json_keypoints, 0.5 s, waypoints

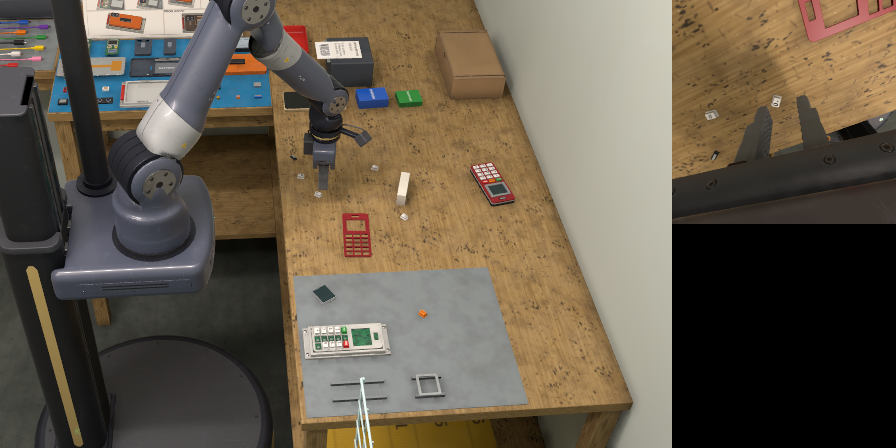R 418 181 61, 0 -1 -100, -14 -99 1, 29. Base. Camera 223 -1339 1410, 11 71 -70, 99 -11 4
{"arm": {"points": [418.3, 181.8, 181.2, 421.2, 204.8, 61.0, 414.5, 156.7, 61.4]}, "base": [0.0, 0.0, 0.000]}

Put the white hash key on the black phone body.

{"arm": {"points": [429.1, 285.6, 151.8, 432.4, 309.6, 31.8, 424.5, 261.7, 31.8]}}
